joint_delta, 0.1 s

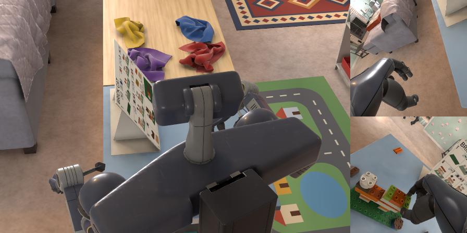R joints 73 49 -67 80 81 -88 -71, 453 -333 882, 1 0 -100, 39 92 1, 16, tips 14 26 125, 15 69 125, 7 44 63, -10 43 56, -22 42 51. L joints 45 14 -50 108 6 -80 8, 481 199 874, 0 0 -100, -100 1 0, 43, tips 15 -18 124, 24 -76 125, 6 -75 125, -10 -41 66, -21 -39 60. Torso joints 603. Base. Camera -592 418 2138, 65 -37 -66, -51 -86 -1

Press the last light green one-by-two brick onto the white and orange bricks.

R500502502500501497502503t500498500i500504500m500500500r500499500l500500500 L500500500501500499500501t500501500i500500500m500500500r500500500l500500500
